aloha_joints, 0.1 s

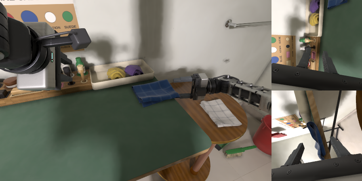R joints 63 50 -78 48 -11 76 -17, 560 -272 791, 25 96 -14, -3 -14 -99, 76. L joints 122 42 -97 131 67 -80 -3, 446 107 977, 76 -8 -64, -64 7 -77, 34. Torso joints 247. Base. Head -10 37. Camera 126 -15 1135, 79 -14 -60, -17 -99 0
[2.130, 0.739, -1.701, 2.284, 1.170, -1.395, -0.058, 0.30, 1.106, 0.874, -1.368, 0.837, -0.192, 1.331, -0.291, 0.69, 0.247, 0.000, 0.000, 0.000, -0.173, 0.645]

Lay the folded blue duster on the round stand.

[2.130, 0.740, -1.701, 2.284, 1.169, -1.395, -0.057, 0.30, 1.101, 0.860, -1.365, 0.863, -0.196, 1.290, -0.289, 0.69, 0.247, 0.000, 0.000, 0.000, -0.173, 0.643]
